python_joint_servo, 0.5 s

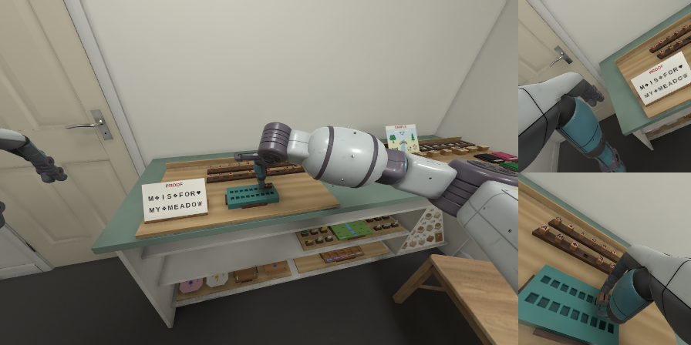R joints 114 49 -75 114 45 -84 71, 798 -179 873, 9 -1 -100, 98 -16 9, 5, tips 21 40 153, 24 75 154, 9 56 78. L joints 103 69 -36 126 73 -97 47, 636 333 1045, 0 0 -100, -100 0 0, 119, tips 22 14 152, 30 -130 154, 6 -130 154. Torso joints 280. Base. Head -16 31. Camera 264 -24 1252, 82 -23 -52, -27 -96 0
right.servo_j([1.987, 0.862, -1.312, 1.985, 0.787, -1.472, 1.242])
right.gripper.move(0.005)
right.move_thumb(0.021, 0.040, 0.153)
right.move_index(0.024, 0.075, 0.154)
right.move_middle(0.009, 0.056, 0.078)
left.servo_j([1.793, 1.207, -0.633, 2.205, 1.266, -1.688, 0.817])
left.gripper.move(0.119)
left.move_thumb(0.022, 0.014, 0.152)
left.move_index(0.030, -0.130, 0.154)
left.move_middle(0.006, -0.130, 0.154)
torso.move(0.280)
base.move(0.000, 0.000, 0.000)
head.move(-0.272, 0.546)

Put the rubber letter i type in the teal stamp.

right.servo_j([1.974, 0.862, -1.315, 1.987, 0.774, -1.465, 1.248])
right.gripper.move(0.000)
right.move_thumb(0.022, 0.048, 0.150)
right.move_index(0.024, 0.067, 0.152)
head.move(-0.270, 0.546)
